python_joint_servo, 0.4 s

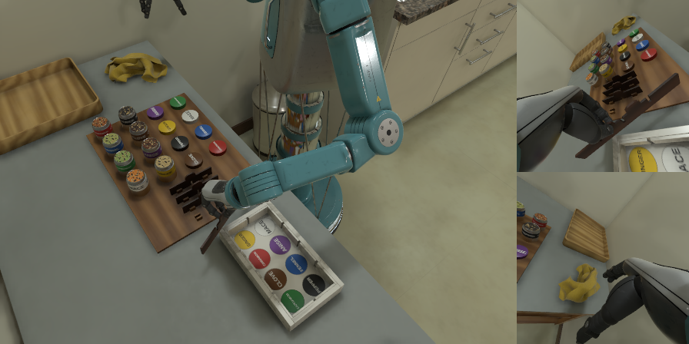R joints 16 21 -12 130 14 -100 22, 429 -228 210, 0 0 -100, 100 0 0, 96, tips 15 -12 123, 21 106 124, 4 106 125. L joints -21 33 37 104 71 -78 -57, 292 468 97, 0 0 -100, -83 56 0, 0, tips 16 -38 124, 22 -52 125, 4 -53 125. Torso joints 403. Base. Camera 266 938 841, -7 -61 -79, -99 12 0
right.servo_j([0.271, 0.369, -0.205, 2.267, 0.240, -1.744, 0.393])
right.gripper.move(0.096)
right.move_thumb(0.015, -0.012, 0.123)
right.move_index(0.021, 0.106, 0.124)
right.move_middle(0.004, 0.106, 0.125)
left.servo_j([-0.366, 0.578, 0.647, 1.810, 1.247, -1.354, -0.988])
left.gripper.move(0.000)
left.move_thumb(0.016, -0.038, 0.124)
left.move_index(0.022, -0.052, 0.125)
left.move_middle(0.004, -0.053, 0.125)
torso.move(0.403)
base.move(0.000, 0.000, 0.000)

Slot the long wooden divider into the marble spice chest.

left.servo_j([-0.476, 0.471, 0.809, 1.881, 1.177, -1.288, -0.833])
left.gripper.move(0.001)
left.move_thumb(0.016, -0.048, 0.121)
left.move_index(0.021, -0.044, 0.122)
left.move_middle(0.004, -0.049, 0.123)
